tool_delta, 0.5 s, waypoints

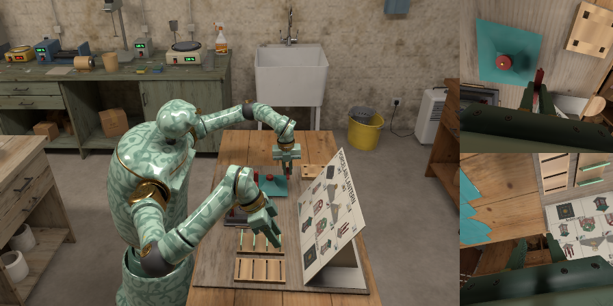R 97 757 763, 47 88 -8, 10 4 99, 40. L 201 903 1283, 9 100 -1, 99 -9 -11, 12. Base. Camera 1839, -2 53 85, 100 4 0

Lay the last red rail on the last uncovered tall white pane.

R443495402500501500500 L500512387501500500488
